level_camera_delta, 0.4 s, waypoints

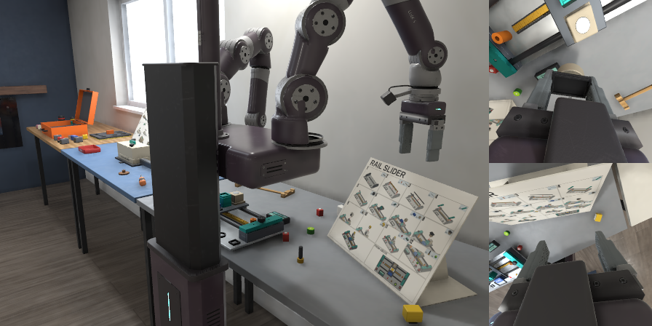R 415 208 914, 0 100 0, 30 0 -95, 81. L 42 417 1409, 1 100 0, -2 0 100, 57. Base. Camera 567, 0 24 97, 100 1 0

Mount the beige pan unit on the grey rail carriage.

R500500500 L394491475499436501490 B500500500
